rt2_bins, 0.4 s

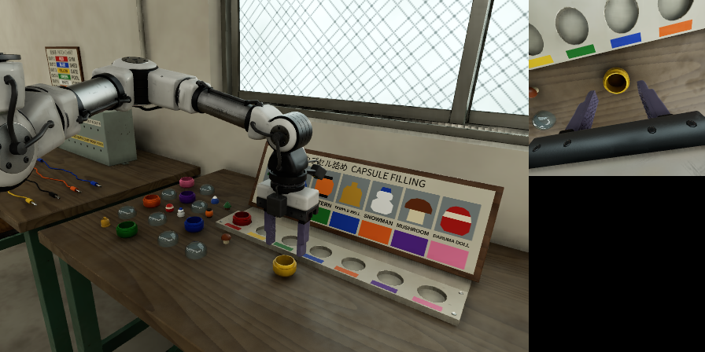R 637 -197 68, 1 0 -100, 2 -100 0, 62. Base. Camera 137 -526 416, 75 58 -33, 62 -79 2

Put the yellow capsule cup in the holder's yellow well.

0 128 128 108 128 128 128 112 128 128 128
